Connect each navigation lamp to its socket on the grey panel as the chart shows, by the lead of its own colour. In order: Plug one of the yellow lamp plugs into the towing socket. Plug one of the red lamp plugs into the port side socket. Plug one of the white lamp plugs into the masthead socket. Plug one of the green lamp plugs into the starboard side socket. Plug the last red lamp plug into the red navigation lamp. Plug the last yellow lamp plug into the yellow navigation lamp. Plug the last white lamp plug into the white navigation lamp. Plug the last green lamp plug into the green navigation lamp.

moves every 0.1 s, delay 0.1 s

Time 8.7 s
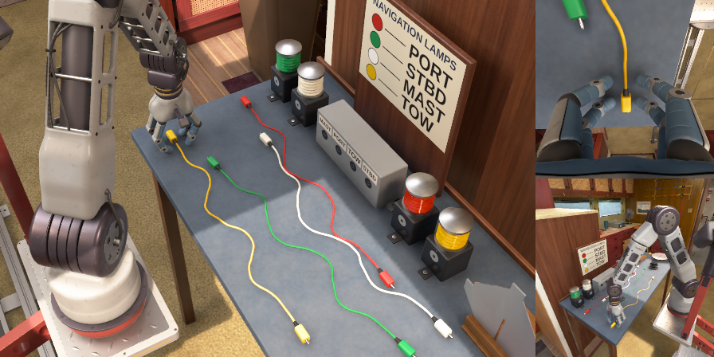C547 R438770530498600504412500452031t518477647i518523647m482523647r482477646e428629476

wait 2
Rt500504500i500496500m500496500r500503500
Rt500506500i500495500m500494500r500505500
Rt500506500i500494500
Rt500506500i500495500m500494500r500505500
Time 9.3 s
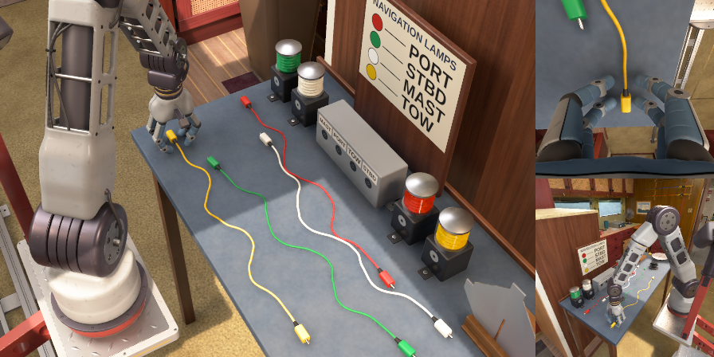C547 R438770530498600504412500452025t518480647i518521647m482520647r482480647e428629476

Rt500506500i500495500m500494500r500505500
Rt500506500i500494500m500494500r500505500
Rt500506500i500494500m500494500r500505500
Rt500506500i500494500m500499500r500500499
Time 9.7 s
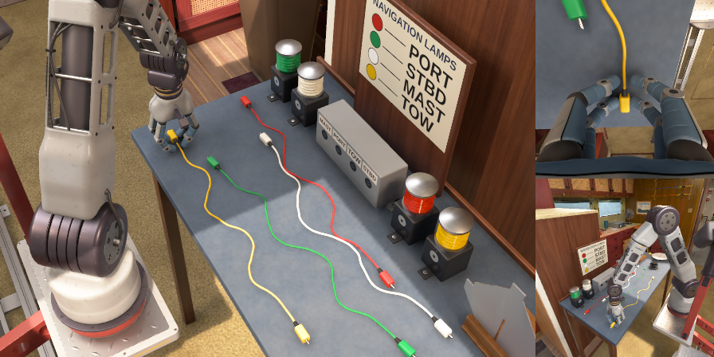C547 R439770530498600504412500452011t518487647i518515647m482514647r482485647e428629476

Rt500506500i500494500m500499499
Rt500506500i500494500r500500499
Rt500507499i500494499m500499499
Rt500508499i500492499r500499500
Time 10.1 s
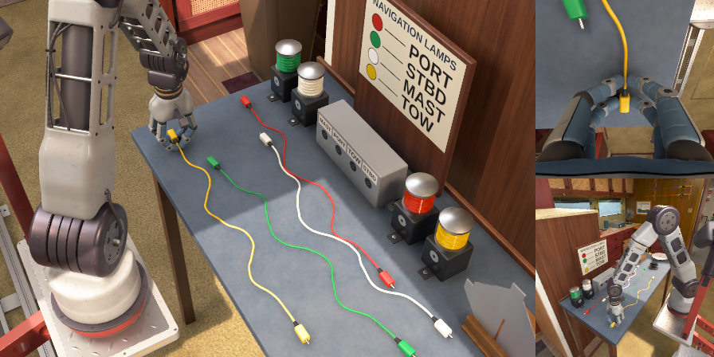C547 R439769530498600504412500452002t518492648i518510648m482514647r482484646e428629476

Rt500510495i500488494m500489496r500508497
R499502500t500522487i500470483m500472486r500526488
Rt500532478i500457468m500459473r500540476
Rt500535476i500453464m500457469r500542472
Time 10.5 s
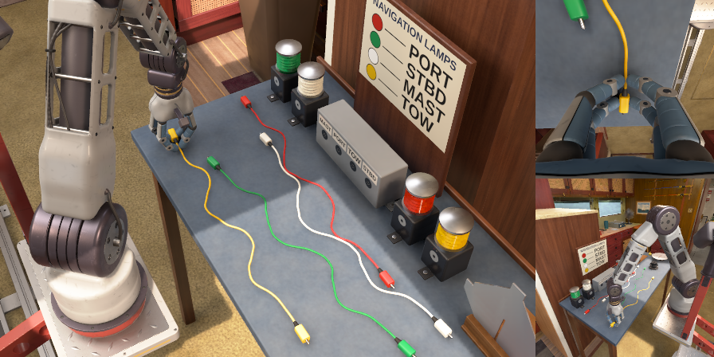C547 R439769530498600504413500452001t518493648i518510648m482512646r482485646e428629476

R500501500500500500500
hold
hold
R503490499
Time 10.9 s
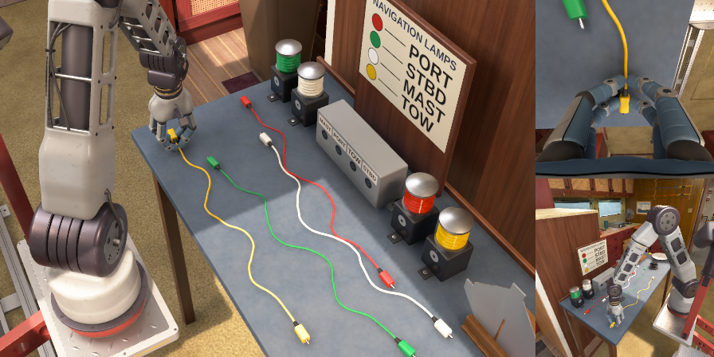C547 R438769530498600503413500451000t518494648i518510648m482512646r482487645e428629476

R508478496
R517467492500502500500
R525464487500505500500
R536467481500515500500
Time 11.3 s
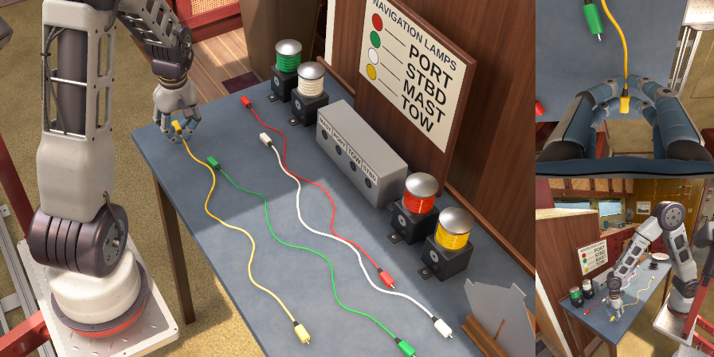C547 R444759528498600504412500453000t518494648i518510648m482512646r482487645e428626469

R544474476499525500500
R550485473498530500500
R552493472499530499500
R553499471499530499500
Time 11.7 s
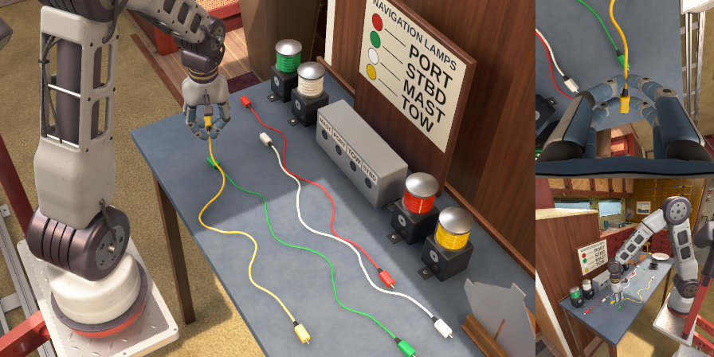C547 R466750517499600503400499493000t518494648i518510648m482512646r482487645e433621456

R552500471499531500500
R552501472498531500500
R552500472498530499500
R553501471499530499500
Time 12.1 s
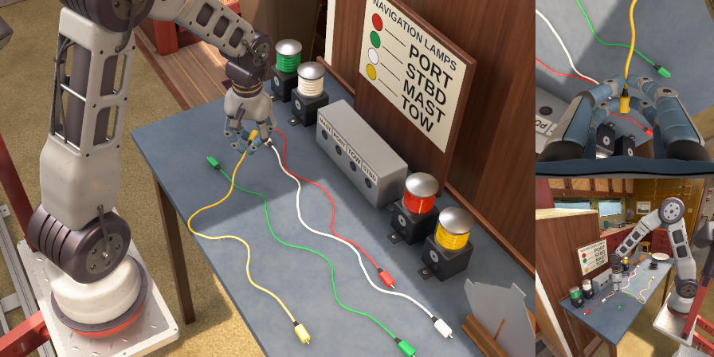C547 R488750505500600502407499537000t518494648i518510648m482512646r482487645e442622453

R553501471499530500500
R553504474499530500500
R553508477499530500500
R547513484499527500500
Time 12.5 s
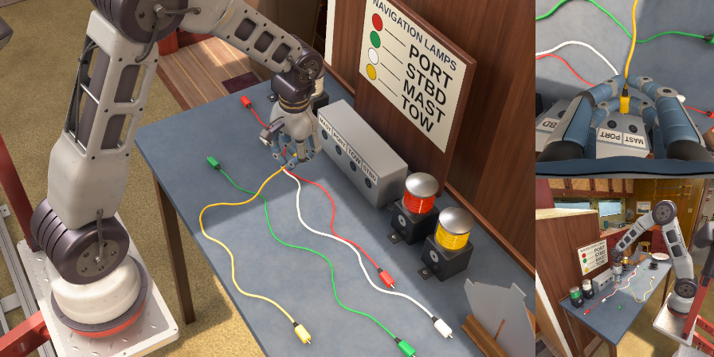C547 R511752494500600501432499573000t518494648i518510648m482512646r482487645e454626452

R539517491499522500500
R527517499499514499500
R518515502500506499500
R508508503500502499500
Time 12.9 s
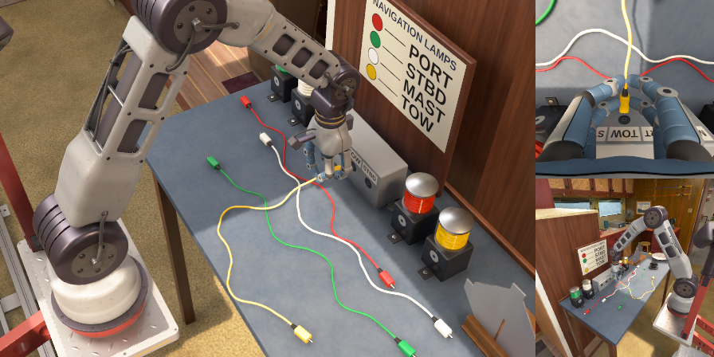C547 R523758493500600500450500587000t518494648i518510648m482512646r482487645e463631454

R503504501
hold
hold
hold
hold
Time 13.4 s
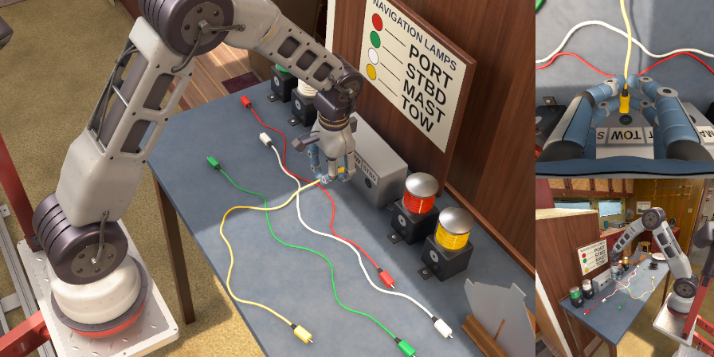C547 R524759493500600500451500587000t518494648i518510648m482512646r482487645e466633456

R500499500500499500500
R502499501500496501500
R504498502499493502500
R506499503499494502500
R506499503
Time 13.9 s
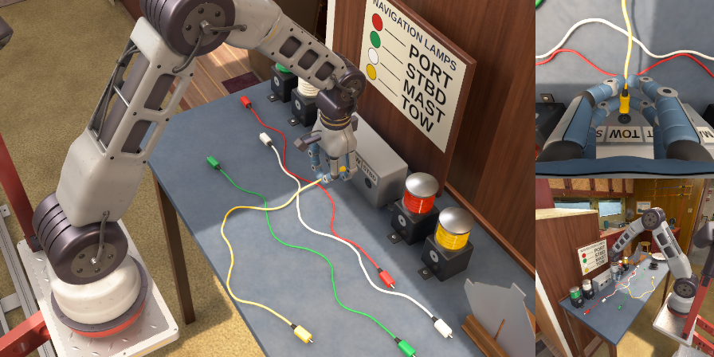C547 R525759493499600499446500584000t518494648i518510648m482512646r482487645e466633456

R506500502
R505500502
R505500503
R505500503
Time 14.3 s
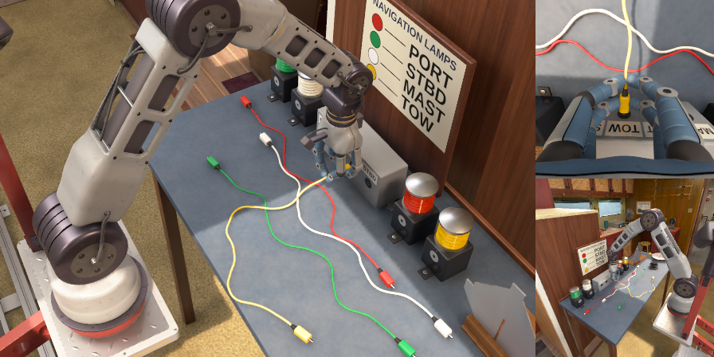C547 R527759495498600499444500583000t518494648i518510648m482512646r482487645e468635457

R506499504
R507499504
R508499505
R510500505
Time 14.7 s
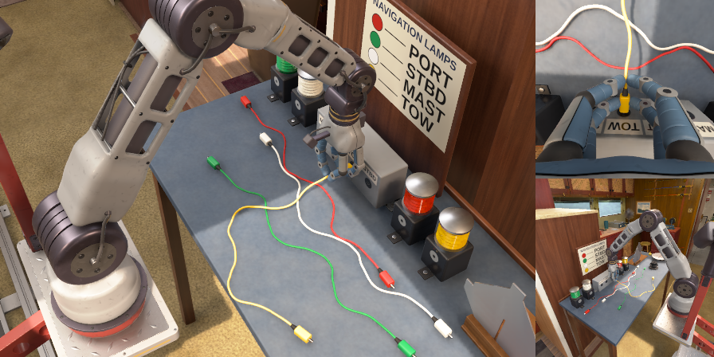C547 R528759495497600498444500583000t518494648i518510648m482512646r482487645e469636457

R511499506
R511499506
R511499506
R501501500500500500500
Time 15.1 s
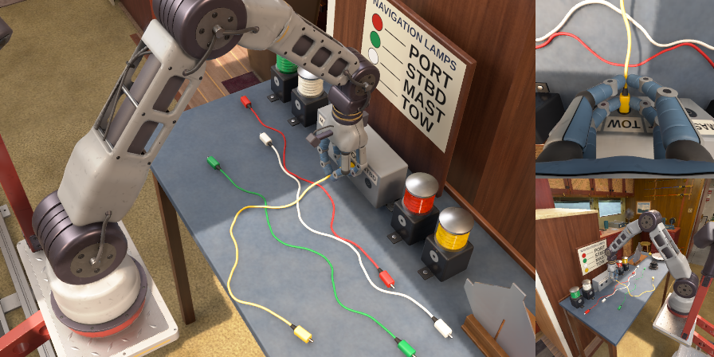C547 R530759496496600498444500583000t518494648i518510648m482512646r482487645e470637458

R500499500501500499500
hold
hold
hold
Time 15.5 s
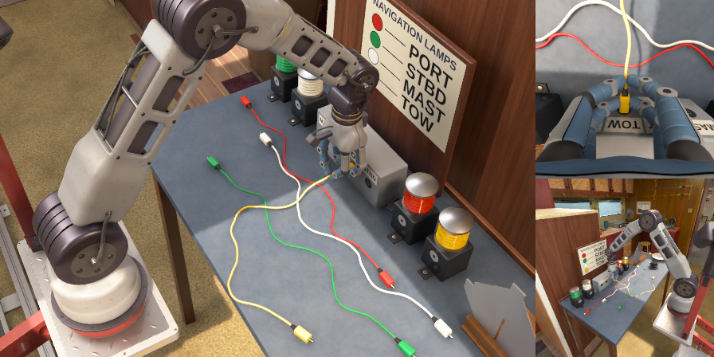C547 R529759496497600499444499583000t518494648i518510648m482512646r482487645e470636458

hold
R500499500500500499500
R498499499
hold
hold
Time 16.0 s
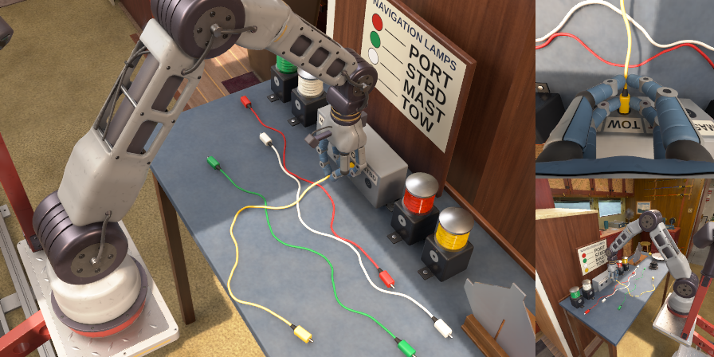C547 R529759496498600499444500583000t518494648i518510648m482512646r482487645e469636458

R499499500t500533477i500454465m500458470r500540473
R500499500t500522485i500466477m500468481r500530483
Rt500499496i500492493m500493495r500507496
R499497500t500482499i500513499m500512500r500489501
R497488501500499500500t500480500i500518500m500515500r500487501
R494478505501496500500t500482501i500520501m500516501r500486501
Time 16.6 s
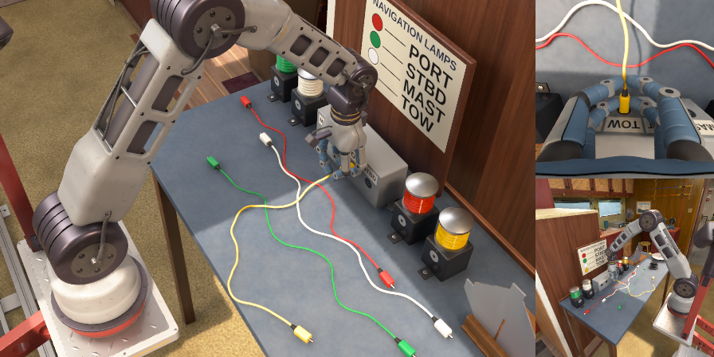C547 R529759496498600499444500583005t518489645i518510645m482514645r482484645e469636458

R486472515501488499500t500494501i500509501m500507501r500494501
R477472527500479499500i500502500
R467479537500474499500t500502500m500499500r500501500
R462489543501471499500
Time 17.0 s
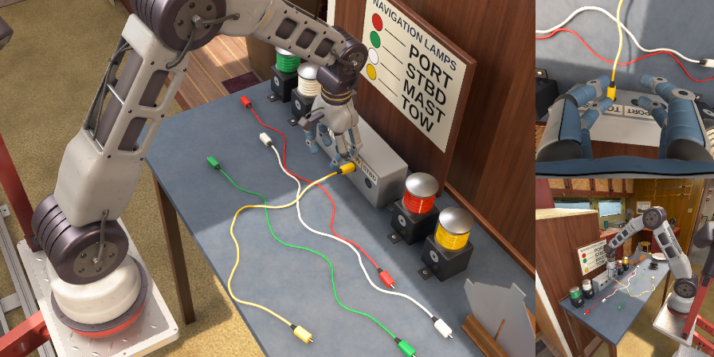C547 R523748502499600499431500572038t518473647i518527647m482527647r482473647e462631457

R459496546501470500500i500499500
R459499546501470500500
R459500546502471500500
R459500546502471500500
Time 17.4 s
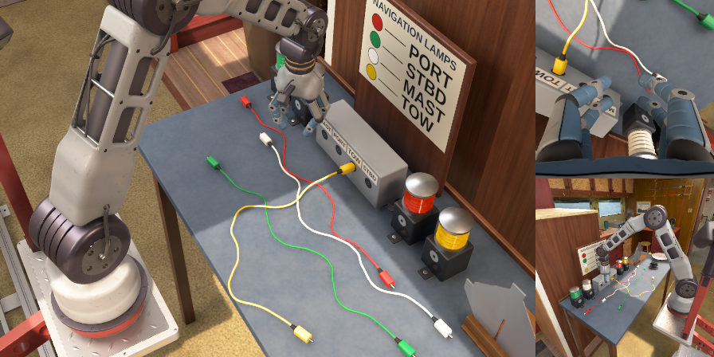C547 R506745520500600500407500537036t518474647i518526647m482527647r482473646e453630463

R460502547502470500500
R461504548502470500500
R466511548501471500500
R472519547501471500500
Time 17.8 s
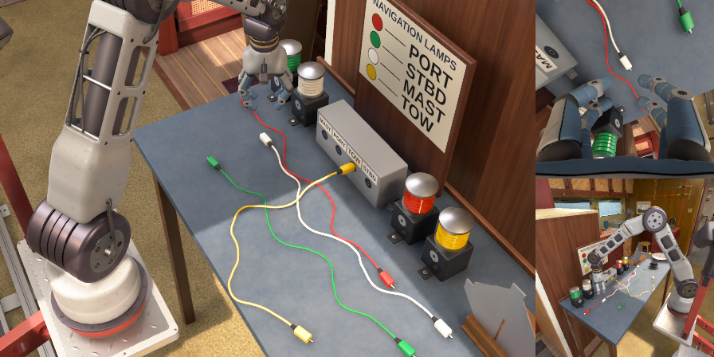C547 R489746540500600502400500494036t518474647i518526647m482527647r482473646e446631472

R482527540502474501500
R491530531502479501500
R499527520501486501500
R502520513501493500500
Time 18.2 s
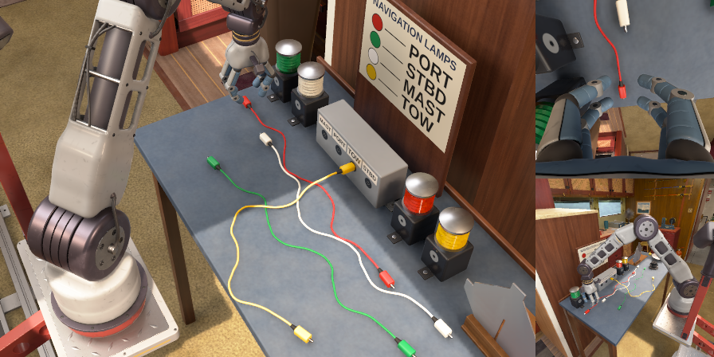C547 R480757558498600503411500455036t518474647i518526647m482527647r482473646e447642487

R503511506
R501504502
R500500500500500500500
hold
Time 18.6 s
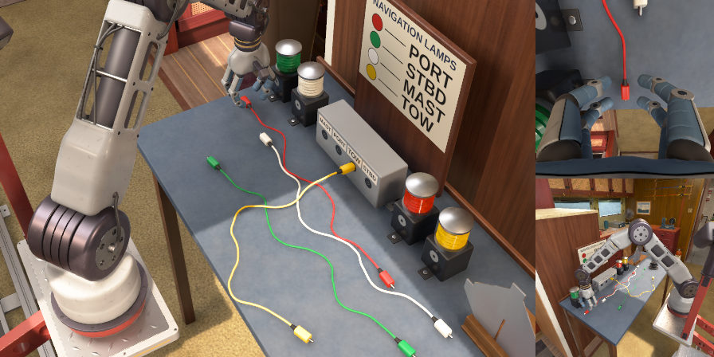C547 R480761560498600504413500452036t518474647i518526647m482527647r482473646e448644489

hold
R500506499t500504500i500497500m500497500r500503500
R501513500t500505500i500495500m500495500r500505500
R501517500t500505500i500495500m500495500
R500516500t500505500i500495500m500495500r500505500
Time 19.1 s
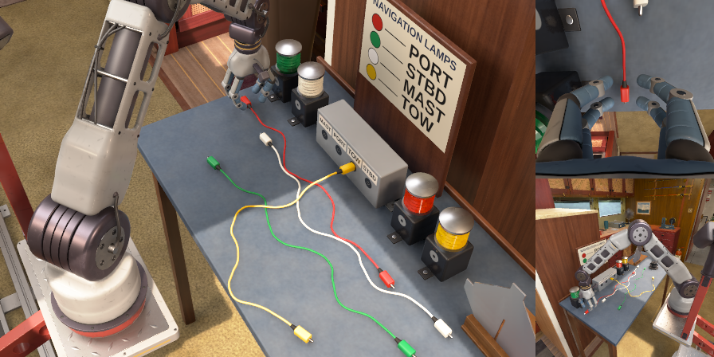C547 R480765560498600504413500451029t518478647i518523647m482523647r482477646e449645491

R500512500t500505500i500495500m500495500r500505500
R500507500t500505500i500495500m500495500r500505500
R500503500t500505500i500495500m500495500r500505500
Rt500505500i500495500m500495500r500505500
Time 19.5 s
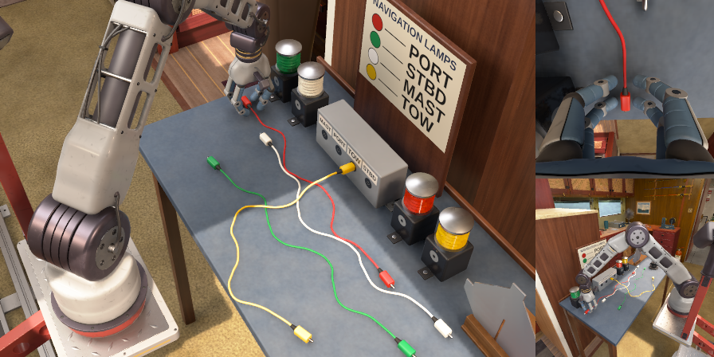C547 R480769560498600504413500451018t518484647i518518647m482518647r482482646e449647492

Rt500505500i500495500m500495500r500505500
Rt500505500i500495500m500495500r500505500
Rt500505500i500495500m500500499r500500499
Rt500505500i500495500r500500499
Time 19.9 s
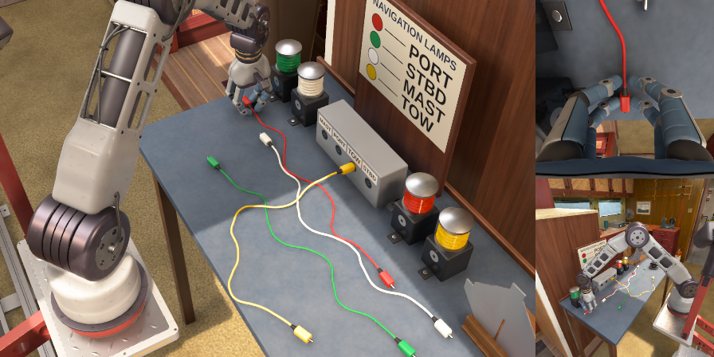C547 R480769560498600504413500451006t518490647i518512647m482514647r482485647e449647492

Rt500505500i500495500
Rt500506499i500494499
Rt500507499i500493499m500501500
Rt500508496i500489495m500493497r500508497
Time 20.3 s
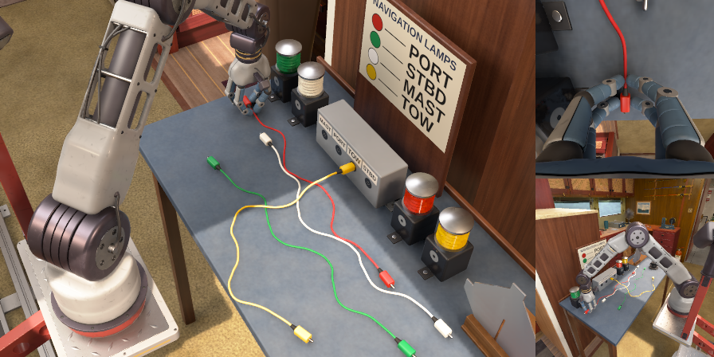C547 R480769560498600504413500451001t518493648i518510648m482515646r482485646e449647492

Rt500521488i500472484m500475488r500525488
Rt500531480i500458470m500461477r500538477
Rt500534476i500454464m500458472r500541472
Ri500455465m500459473r500540473
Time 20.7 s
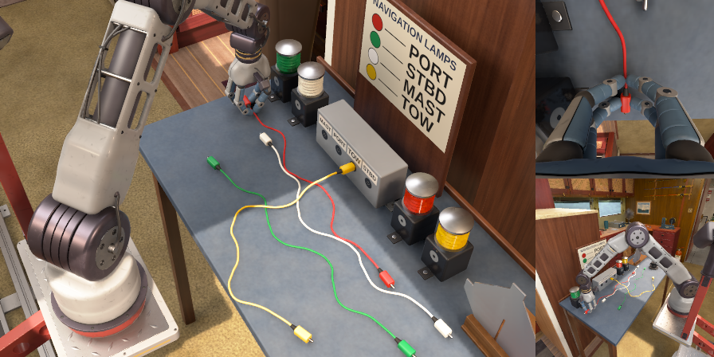C547 R480769560498600504413500451000t518494648i518510648m482514645r482488645e449647492

Rt500533477
hold
R501498500
R502490497500502500500
R504480493500505500500
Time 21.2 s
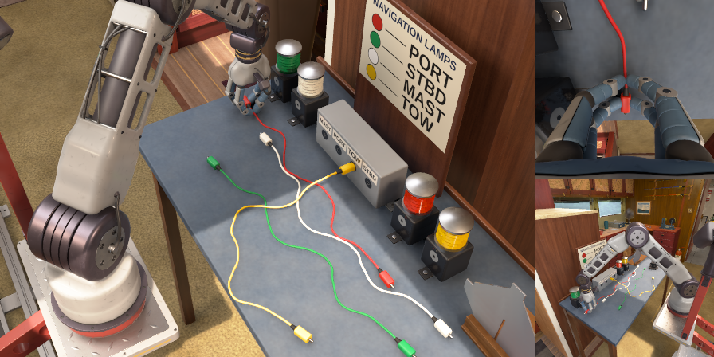C547 R480769560498600504413500451000t518494647i518509647m482513645r482489645e449647492

R508471486500514500500
R511468479499522500500
R515470470499527500500
R519476464499530500500
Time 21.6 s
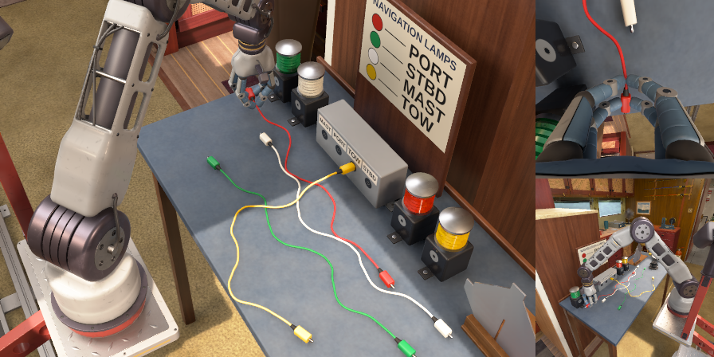C547 R484759555499600504405500469000t518494647i518509647m482513645r482489645e448640485

R521484459499531500500
R521491457499531501500
R522496455499531501500
R522499455498530500500
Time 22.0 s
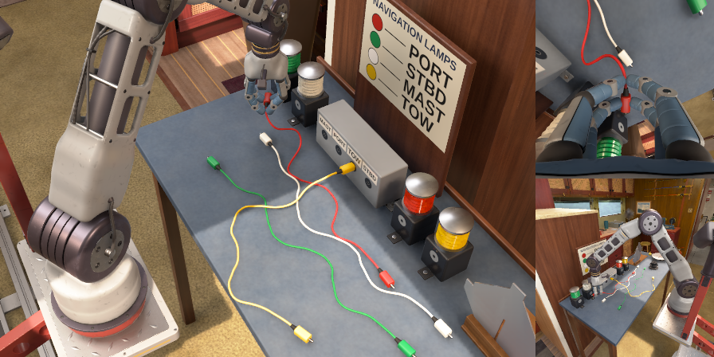C547 R492751538500600503401500513000t518494647i518509647m482513645r482489645e449633473

R522500455498530500500
R523501455499531500500
R525504456499531500500
R526507460499530501500
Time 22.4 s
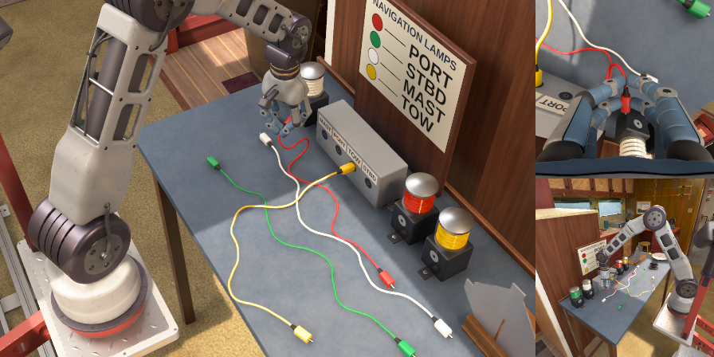C547 R502751519500600501417500555000t518494647i518509647m482513645r482489645e452630464

R526511469499527501500
R525514479499522500500
R521515491499514500500
R515513498500508500500
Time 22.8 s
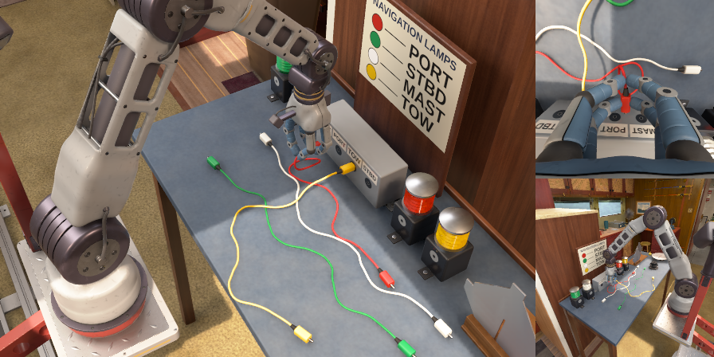C547 R514755506500600500444499583000t518494647i518509647m482513645r482489645e459631460

R508508501
hold
hold
hold
